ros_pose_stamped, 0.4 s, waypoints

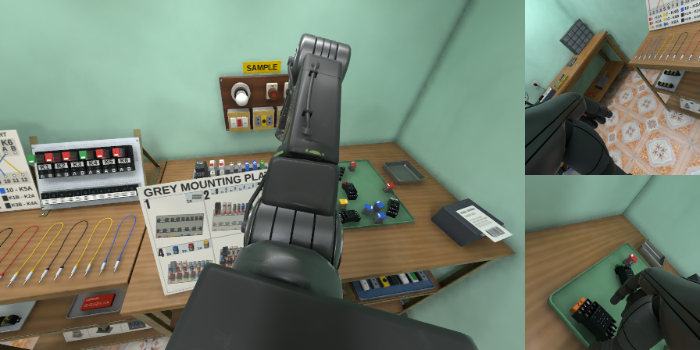R 74 -732 885, 3 -2 -100, -85 -52 -1, 34, tips 13 7 104, 13 71 105, 6 36 62, -8 34 56, -18 32 50. L 506 257 1161, 0 0 -100, -100 0 0, 81, tips 13 10 103, 18 -89 104, 3 -90 105, -11 -90 102, -24 -88 86. Base. Head -75 43. Camera 73 -81 1407, 19 -71 -68, -97 -26 0
right_pose: {position: {x: 0.0736, y: -0.7317, z: 0.8850}, orientation: {x: 0.873, y: -0.488, z: 0.015, w: 0.001}}
right_gripper: {position: 0.0337}
right_thumb: {thumb_x: 0.0125, thumb_y: 0.0072, thumb_z: 0.1043}
right_index: {index_x: 0.0131, index_y: 0.0706, index_z: 0.1051}
right_middle: {middle_x: 0.0055, middle_y: 0.0363, middle_z: 0.0620}
right_ring: {ring_x: -0.0082, ring_y: 0.0336, ring_z: 0.0555}
right_little: {little_x: -0.0177, little_y: 0.0325, little_z: 0.0503}
left_pose: {position: {x: 0.5065, y: 0.2568, z: 1.1615}, orientation: {x: 0.707, y: -0.707, z: -0.001, w: 0.001}}
left_gripper: {position: 0.0806}
left_thumb: {thumb_x: 0.0126, thumb_y: 0.0104, thumb_z: 0.1033}
left_index: {index_x: 0.0177, index_y: -0.0890, index_z: 0.1042}
left_middle: {middle_x: 0.0034, middle_y: -0.0895, middle_z: 0.1052}
left_ring: {ring_x: -0.0105, ring_y: -0.0901, ring_z: 0.1021}
left_little: {little_x: -0.0237, little_y: -0.0879, little_z: 0.0857}
base: {forward: 0.0000, left: 0.0000, turn_left: 0.000}
head: {pan: -1.309, tilt: 0.751}

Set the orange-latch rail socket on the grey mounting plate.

right_pose: {position: {x: 0.0476, y: -0.7380, z: 0.8597}, orientation: {x: 0.846, y: -0.533, z: 0.004, w: -0.001}}
right_gripper: {position: 0.0341}
right_thumb: {thumb_x: 0.0124, thumb_y: 0.0074, thumb_z: 0.1043}
right_index: {index_x: 0.0130, index_y: 0.0701, index_z: 0.1050}
right_middle: {middle_x: 0.0055, middle_y: 0.0364, middle_z: 0.0620}
right_ring: {ring_x: -0.0083, ring_y: 0.0345, ring_z: 0.0547}
right_little: {little_x: -0.0174, little_y: 0.0324, little_z: 0.0504}
left_pose: {position: {x: 0.5064, y: 0.2565, z: 1.1615}, orientation: {x: 0.707, y: -0.707, z: 0.000, w: 0.001}}
base: {forward: -0.0001, left: 0.0000, turn_left: 0.000}
